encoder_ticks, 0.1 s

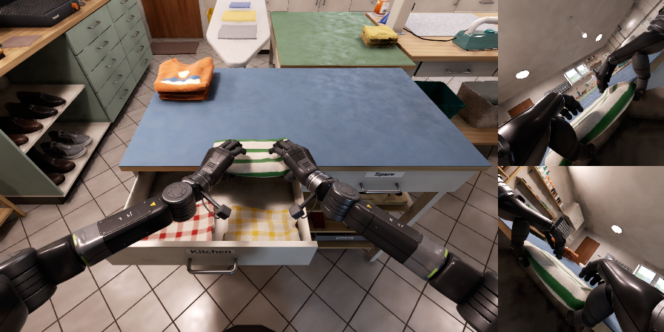R joints 32 37 -53 97 -21 -15 68, 569 -88 866, 62 37 -70, 60 36 72, 67, tips 15 7 124, 21 88 125, 4 89 125, -12 86 121, -27 87 109. L joints 41 34 -66 95 -33 -23 85, 569 36 865, 62 -37 -70, -59 36 -72, 65, tips 15 -8 124, 21 -87 125, 4 -89 125, -13 -85 122, -27 -84 111. Torso joints 297. Base. Head 0 46. Camera 91 0 1387, 67 0 -74, 0 -100 0
2418,2475,1450,3149,1814,1882,2817,67,15,7,124,21,88,125,4,89,125,-12,86,121,-27,87,109,2517,2437,1298,3132,1668,1790,3011,65,15,-8,124,21,-87,125,4,-89,125,-13,-85,122,-27,-84,111,297,0,0,2048,2047,2569

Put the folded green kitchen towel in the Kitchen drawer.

2419,2481,1448,3159,1818,1877,2817,58,15,12,124,21,83,125,4,84,125,-12,82,121,-27,84,109,2521,2441,1296,3140,1675,1786,3008,56,15,-13,124,21,-81,125,4,-84,125,-13,-81,122,-27,-86,109,297,0,0,2048,2047,2569
